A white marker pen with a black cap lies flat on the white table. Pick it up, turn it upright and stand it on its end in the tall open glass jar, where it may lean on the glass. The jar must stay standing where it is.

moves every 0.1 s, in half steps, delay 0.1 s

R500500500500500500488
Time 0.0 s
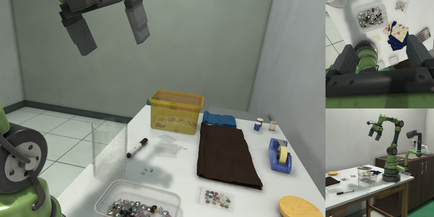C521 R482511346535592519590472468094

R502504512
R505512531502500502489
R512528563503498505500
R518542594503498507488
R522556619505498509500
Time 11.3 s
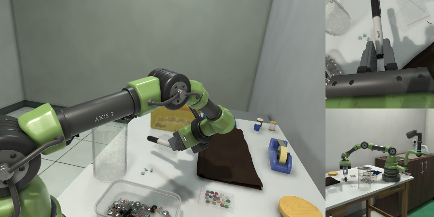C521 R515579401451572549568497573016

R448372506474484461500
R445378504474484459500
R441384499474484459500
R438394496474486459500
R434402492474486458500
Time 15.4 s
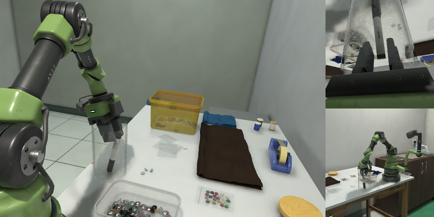C521 R472580394532594487537500593030

hold
hold
hold
hold
R500484500
R500464500
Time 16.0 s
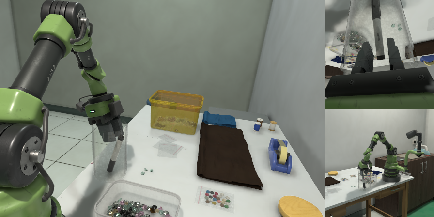C521 R472580394532594487537500593030

R500432500
R500404500
R500382500
R498376500500500500540
R498394500
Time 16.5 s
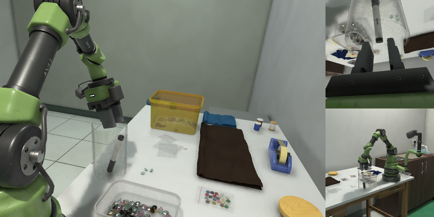C521 R472564394532594488537500593034

R498420500
R500452500
hold
hold
hold
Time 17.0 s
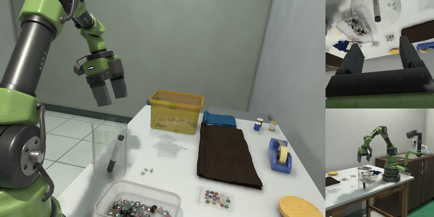C521 R472551394532594488537500593070

hold
R500500500
hold
hold
hold
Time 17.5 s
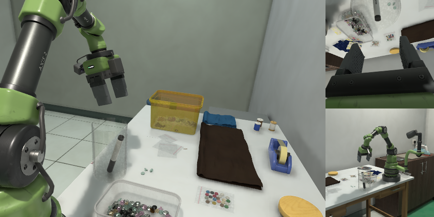C521 R472551394532594488537500593070

hold
hold
hold
hold
hold
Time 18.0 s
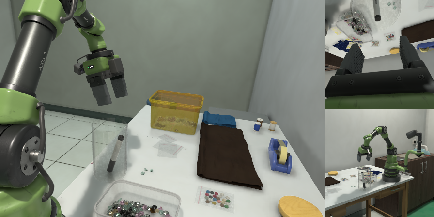C521 R472551394532594487537500593070

done
